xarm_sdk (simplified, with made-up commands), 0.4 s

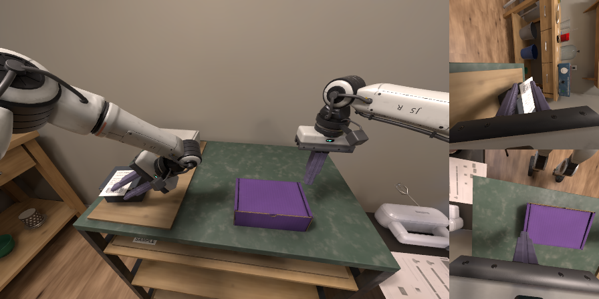R 555 -182 1013, 0 0 -100, -4 100 0, 0. L 455 374 978, -14 83 -53, -9 52 85, 34. Base. Camera 157 13 1374, 81 12 -57, 15 -99 0
right.set_servo_cartesian([555.3, -181.9, 1013.0, 179.8, 0.0, -177.5])
right.set_gripper_position(0)
left.set_servo_cartesian([455.0, 373.9, 977.9, 122.2, 0.2, -170.0])
left.set_gripper_position(227)
base.move(0.0, 0.0, 0.0)

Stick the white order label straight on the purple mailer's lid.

right.set_servo_cartesian([555.2, -181.9, 1012.9, 179.8, 0.0, -177.5])
left.set_servo_cartesian([455.0, 373.8, 978.0, 122.2, 0.2, -170.0])
left.set_gripper_position(0)
base.move(-0.1, 0.0, 0.0)
